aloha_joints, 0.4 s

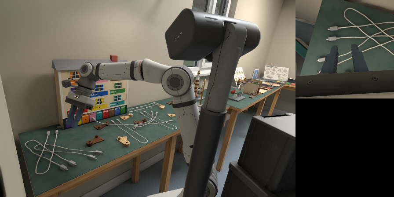R joints -51 16 83 29 78 -90, 314 480 914, -33 34 -88, 70 71 1, 24. Torso joints 194. Base. Camera -331 391 1246, 89 -32 -32, -31 -95 9
[-0.892, 0.285, 1.457, 0.500, 1.361, -1.570, 0.22, 0.194, 0.000, 0.000, 0.000]

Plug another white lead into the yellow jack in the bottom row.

[-0.939, 0.359, 1.388, 0.485, 1.478, -1.793, 0.22, 0.194, 0.000, 0.000, 0.000]
